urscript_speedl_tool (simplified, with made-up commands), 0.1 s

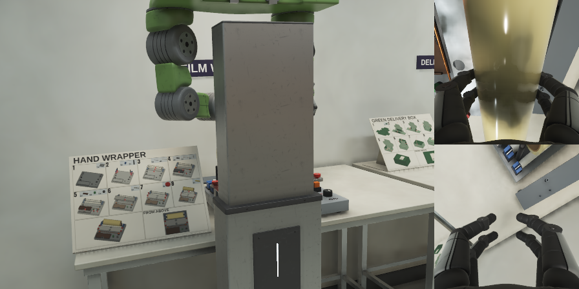R 401 151 1684, 0 100 0, -96 0 29, 34, tips 19 -25 147, 18 25 147, -18 25 146, -18 -25 146. L 145 270 1477, -1 100 0, -31 0 95, 92, tips 18 55 147, 18 -53 147, -18 -53 147, -18 55 147. Base. Camera 462, -1 15 99, 100 4 0

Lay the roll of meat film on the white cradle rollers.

right: speedl(in_tool([0.000, 0.000, 0.000, 0.00, 0.00, 0.00]), a=5)
right: rq_move(187)
right: set_thumb([0.000, 0.000, 0.000])
right: set_index([0.000, 0.000, 0.000])
right: set_middle([0.000, 0.000, 0.000])
right: set_ring([0.000, 0.000, 0.000])
left: speedl(in_tool([-0.003, 0.001, 0.055, 0.01, -0.03, 0.00]), a=5)
left: rq_move(99)
left: set_thumb([0.000, 0.000, 0.000])
left: set_index([0.000, 0.000, 0.000])
left: set_middle([0.000, 0.000, 0.000])
left: set_ring([0.000, 0.000, 0.000])
set_base([0.000, 0.000, 0.00])
